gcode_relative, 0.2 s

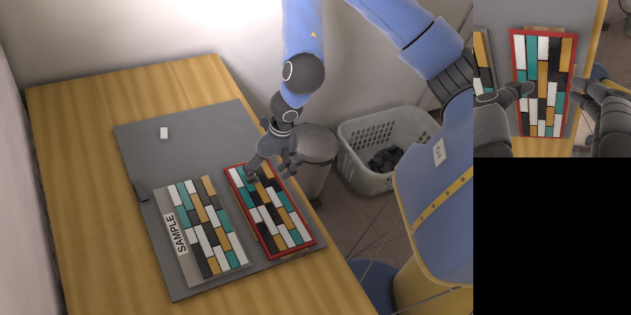R 542 -109 74, 0 0 -100, -93 -37 0, 64, tips 0 -43 171, 15 43 174, -15 43 174. Base. Camera 742 637 1033, -9 -64 -76, -100 3 9

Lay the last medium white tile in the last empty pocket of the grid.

G91 G1 X15.2 Y-29.7 Z19.6 A0.0 B0.0 C0.0 S71.1
M100 (index) 0.0 4.7 2.5
M100 (middle) 0.0 3.2 3.1
